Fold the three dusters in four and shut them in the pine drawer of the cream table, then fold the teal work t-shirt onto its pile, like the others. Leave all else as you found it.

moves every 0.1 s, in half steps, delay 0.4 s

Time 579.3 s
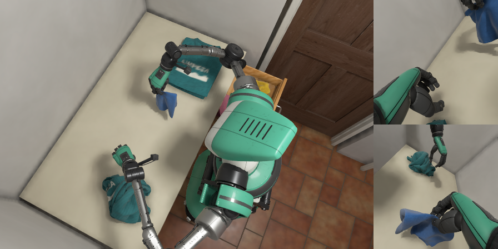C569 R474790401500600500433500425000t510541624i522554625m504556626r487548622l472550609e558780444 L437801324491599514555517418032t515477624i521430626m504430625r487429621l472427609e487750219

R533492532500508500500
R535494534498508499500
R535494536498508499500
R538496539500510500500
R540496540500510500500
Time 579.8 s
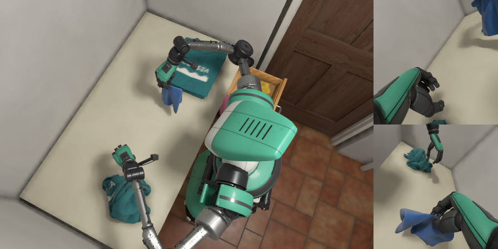C569 R480787407500600500427500431000t510541624i522554625m504556626r487548622l472550609e569776446 L437801324491599514555517418032t515477624i521430626m504430625r487429621l472427609e487750219

R543496542501510498500
R542496541501508498500
R536498535500506500500
R526498525500506500500
R515500514
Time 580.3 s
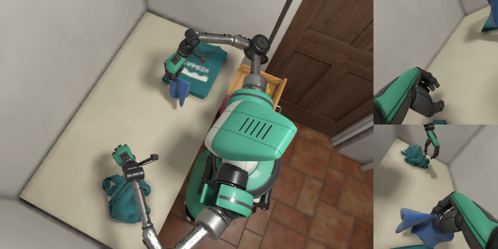C569 R491786418500600500421500438000t510541624i522554625m504556626r487548622l472550609e587764445 L437801324491599514555517418032t515477624i521430626m504430625r487429621l472427609e487750219

hold
hold
hold
hold
hold
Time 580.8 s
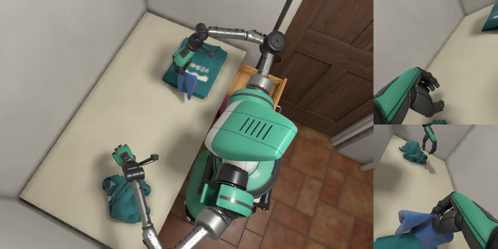C569 R499786426500600500418500443000t510541624i522554625m504556626r487548622l472550609e599753440 L437801324491599514555517418032t515477624i521430626m504430625r487429621l472427609e487750219

hold
hold
hold
hold
hold
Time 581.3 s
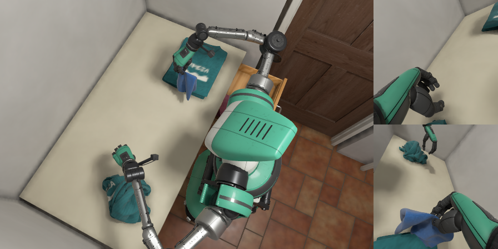C569 R499786426501600500418500443000t510541624i522554625m504556626r487548622l472550609e599753440 L437801324490599514555517418032t515477624i521430626m504430625r487429621l472427609e487750219

hold
hold
hold
hold
hold
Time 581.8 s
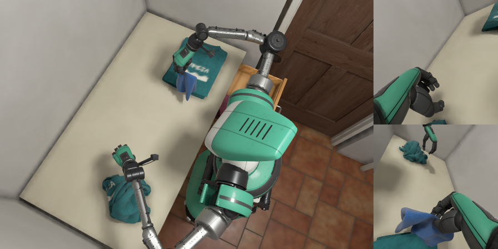C569 R499786426501600500418501443000t510541624i522554625m504556626r487548622l472550609e599753440 L437801324490599514555517418032t515477624i521430626m504430625r487429621l472427609e487750219

hold
hold
hold
hold
hold
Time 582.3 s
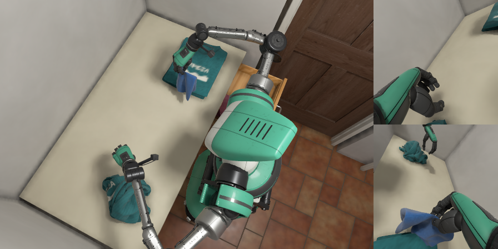C569 R499786426501600500418501443000t510541624i522554625m504556626r487548622l472550609e599753440 L437801324490599514555517418032t515477624i521430626m504430625r487429621l472427609e487750219

hold
hold
hold
hold
hold
